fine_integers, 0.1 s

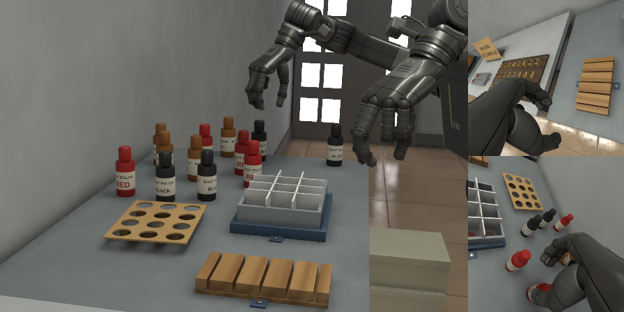R 559 -73 992, 0 0 -100, 87 50 0, 44, tips 15 17 124, 23 76 125, 6 76 125, -10 40 66, -21 39 60. L 481 523 1027, 0 0 -100, -91 -42 0, 44, tips 15 -17 124, 24 -77 126, 6 -77 125, -10 -40 66, -21 -39 59. Base. Camera 765 1329 1243, -9 -96 -26, -100 8 2
55917,-7274,99208,-15765,-27153,-12,4381,1481,1722,12423,2349,7597,12542,605,7607,12511,-961,3994,6645,-2128,3904,6012,48116,52297,102689,-26495,16866,6,4429,1519,-1731,12420,2417,-7654,12573,650,-7665,12542,-979,-3989,6567,-2149,-3869,5903,0,0,0

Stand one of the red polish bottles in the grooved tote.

55715,-7492,99299,-15767,-27161,-57,4403,1499,1764,12424,2354,7615,12545,603,7625,12516,-969,3954,6599,-2090,3834,5968,47905,52064,102903,-26467,16853,-4,4418,1530,-1709,12421,2415,-7660,12571,647,-7671,12538,-982,-4006,6528,-2128,-3872,5913,852,1105,-299
